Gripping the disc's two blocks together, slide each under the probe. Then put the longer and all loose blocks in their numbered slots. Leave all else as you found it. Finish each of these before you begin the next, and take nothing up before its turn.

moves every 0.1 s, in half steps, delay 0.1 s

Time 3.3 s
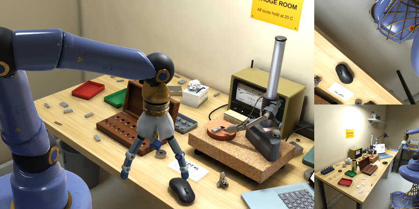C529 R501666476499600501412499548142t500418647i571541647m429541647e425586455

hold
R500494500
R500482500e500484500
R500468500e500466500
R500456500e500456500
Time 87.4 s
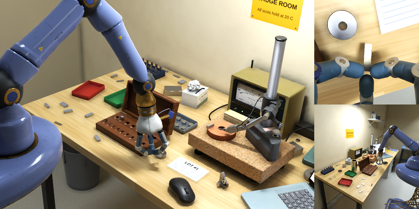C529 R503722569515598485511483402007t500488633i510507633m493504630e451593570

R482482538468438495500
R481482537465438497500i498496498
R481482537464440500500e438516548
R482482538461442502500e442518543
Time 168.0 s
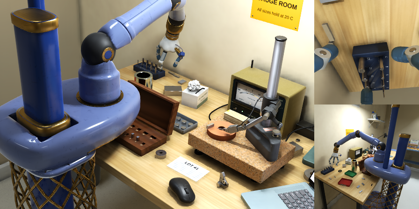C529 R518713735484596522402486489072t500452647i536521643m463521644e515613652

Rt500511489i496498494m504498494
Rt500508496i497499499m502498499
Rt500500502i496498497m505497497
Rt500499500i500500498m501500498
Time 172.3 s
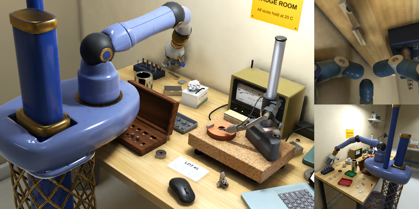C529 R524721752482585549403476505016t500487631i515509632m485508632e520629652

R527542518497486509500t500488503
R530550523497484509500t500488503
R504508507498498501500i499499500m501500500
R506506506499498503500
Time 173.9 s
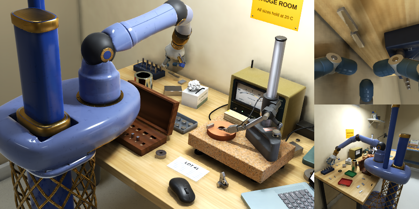C529 R524720750482585549403475507021t500479633i515509632m485508632e521626650

hold
R493492490499506491500
R486482476500514478500
R478472459502520470500
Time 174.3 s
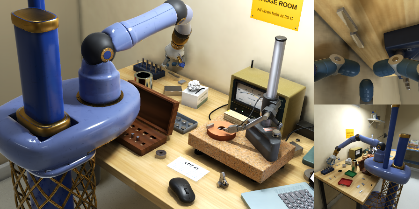C529 R524720749484586549403477508019t500482633i515509632m485508632e520623650

R474468450503526465500
R480468456502524467500
R487470470502518474500
R497484485502510484500
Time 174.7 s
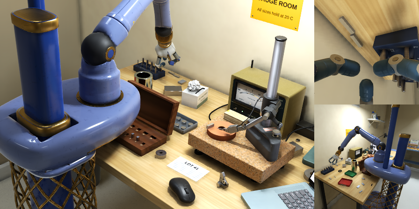C529 R520714740512585552403499524019t500482633i515509632m485508632e498599657

R499492496
R500498500499502498500
hold
hold
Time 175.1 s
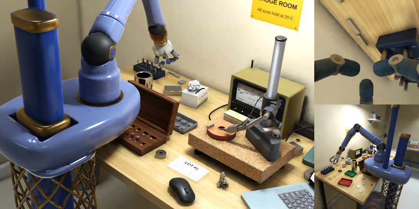C529 R520711738520583552404505528019t500482633i515509632m485508632e489595660

hold
hold
R497500499
hold
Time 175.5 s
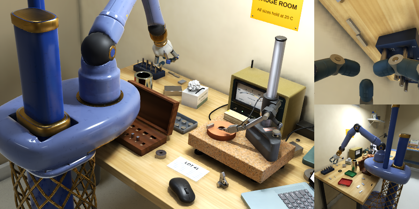C529 R520711738520583552404505528019t500482633i515509632m485508632e488595660

hold
hold
Rt500502501i500500501m500500501
Rt500510505i500501508m500500508
Rt500527506i499502517m500500517
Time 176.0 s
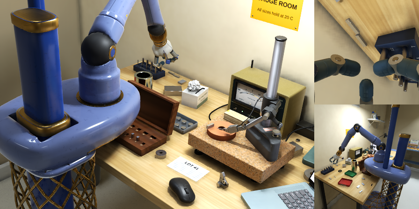C529 R519712738520583552404506528019t500484634i516509633m485508633e488595660

Rt500541500i498503519m499500519
Rt500541490i496502513m502499513
Rt500523492
Rt500508496
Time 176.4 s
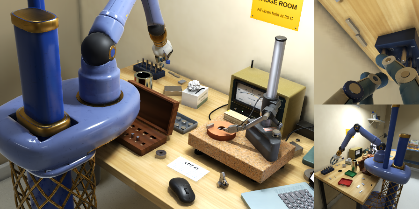C529 R519712738520583552404506528030t500528634i516514655m482510655e488595660

Rt500499501i497498499
Rt500496502i496496494m504498494
Rt500486508i497495480m504498479
Rt500474513i502497464m500501463
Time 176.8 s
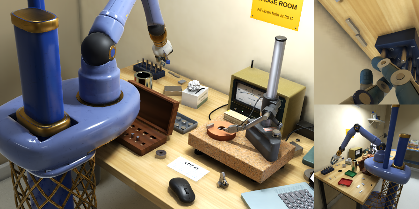C529 R519712738520583552404506528020t500529634i509509651m489506651e488595660

Rt500476511i509502462m493504462
Rt500484508i507505473
Rt500490505i501504488m499503486
Rt500493502i502502497m498502496
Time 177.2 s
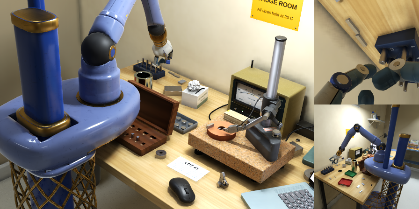C529 R519712738520583552404505528011t500506645i515509611m485508611e488595660

Rt500494502i501500498
R506502501m499501499
R519512507
R533524514
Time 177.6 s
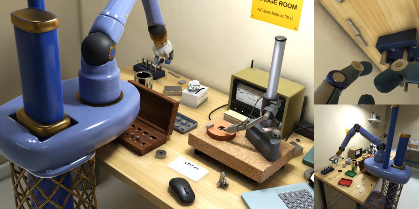C529 R520712738520583552404506528009t500500647i516509609m484509608e488595660

R545532518
R548534518
R541532518
R530530516
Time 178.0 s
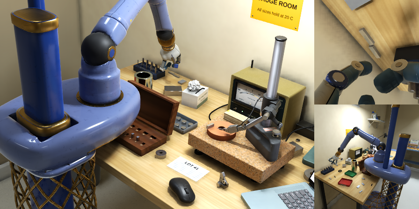C529 R530719742520583551404506528009t500500647i516509609m483509608e496603661

R520526516
R512520511
hold
hold
